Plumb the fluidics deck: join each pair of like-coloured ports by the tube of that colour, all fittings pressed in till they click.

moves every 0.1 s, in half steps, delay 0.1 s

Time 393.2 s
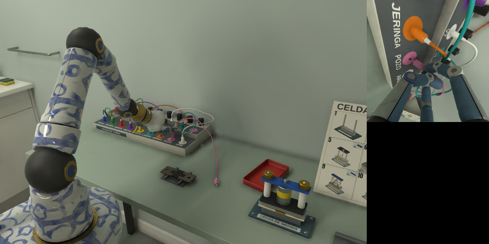C525 R483641531562562547550422537008t500522617i507498640m493499640e431536456

R498492499
R496492499
R494498498
R496504499
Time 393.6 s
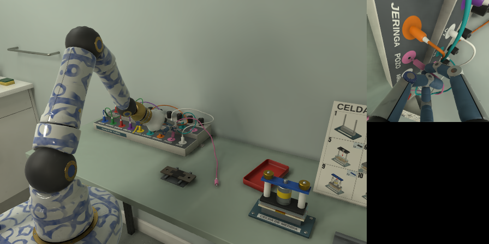C525 R482640531562563547550422537008t500522617i507498640m493499640e431536455

R497506500
R499506502
R500508500
hold
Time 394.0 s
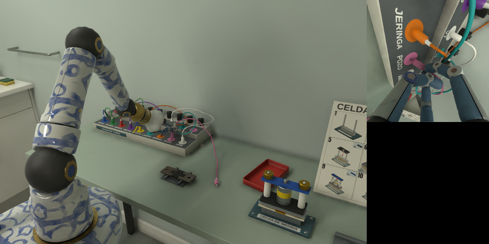C525 R482641531562563547550422537008t500521618i507498640m493499640e431536456

hold
hold
R495502496
R492504491
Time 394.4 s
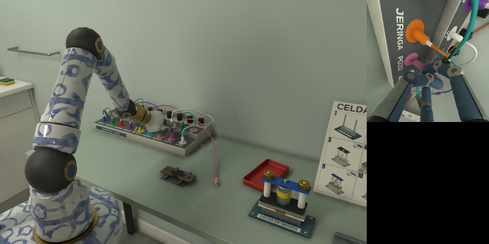C525 R482642531562563547550422537008t500522617i507499641m493499640e431536456

R489504489
R490502490
hold
R497504498
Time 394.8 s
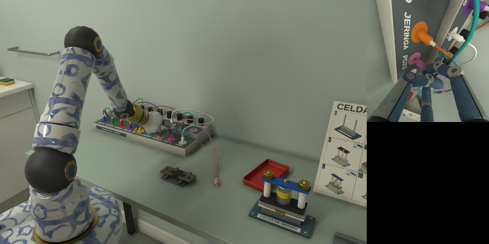C525 R480641529562563547550422537008t500521618i507499641m493499640e430535455

hold
hold
hold
hold
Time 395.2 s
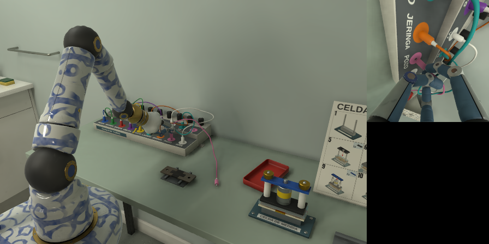C525 R480642529563562547550422537008t500522617i507499641m493499640e430535455

hold
hold
R498508499
R495514496
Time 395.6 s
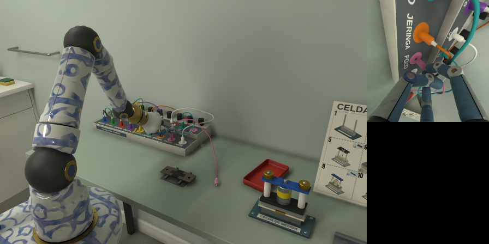C525 R480642529563562547550422537008t500522617i507499641m493500640e430535455

R494520495
R495524496
hold
Rt500500499
